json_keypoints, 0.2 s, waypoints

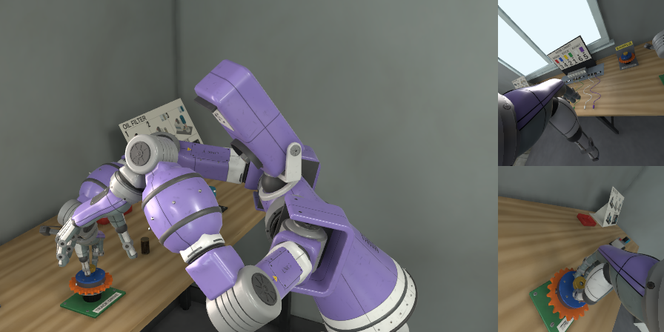R 578 -119 100, 0 0 -100, -7 -100 0, 21, tips 14 28 124, 25 62 125, 6 65 125, -10 43 56. L 464 308 377, 0 0 -100, -100 0 0, 96, tips 15 12 123, 21 -106 124, 4 -106 125, -13 -107 122. Base. Camera 267 1314 933, -7 -93 -36, -100 7 1
{"right": {"points": [578.2, -119.1, 219.9, 579.8, -98.6, 99.9, 576.9, -139.3, 99.8], "thumb": [13.8, 28.1, 124.2], "index": [25.0, 62.5, 125.4], "middle": [6.0, 65.4, 125.4], "ring": [-10.2, 42.9, 55.5]}, "left": {"points": [464.2, 308.7, 497.3, 406.4, 308.4, 377.2, 522.4, 308.4, 377.4], "thumb": [15.1, 12.0, 123.1], "index": [21.1, -105.7, 124.2], "middle": [4.0, -106.2, 125.3], "ring": [-12.5, -106.9, 121.5]}, "base": [0.0, 0.0, 0.000]}

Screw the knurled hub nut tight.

{"right": {"points": [577.9, -118.1, 220.9, 578.8, -96.5, 100.9, 577.3, -139.5, 100.8], "thumb": [14.1, 27.9, 124.0], "index": [24.9, 64.5, 125.4], "middle": [6.0, 67.4, 125.4], "ring": [-10.2, 42.5, 55.9]}, "left": {"points": [463.9, 308.7, 497.4, 406.1, 308.4, 377.3, 522.1, 308.4, 377.5]}, "base": [-0.2, 0.0, 0.000]}
